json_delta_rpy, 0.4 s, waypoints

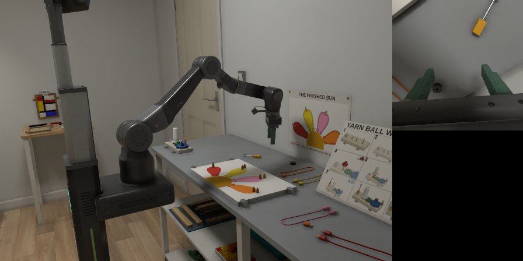R 758 45 120, 2 11 -99, 45 88 11, 77. Base. Camera -235 -1289 551, 39 89 -22, 91 -41 -6

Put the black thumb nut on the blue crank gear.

{"arm": {"position": {"x": 59.1, "y": -97.2, "z": -49.0}, "rotation": {"roll": -6.1, "pitch": 1.5, "yaw": 14.3}}}
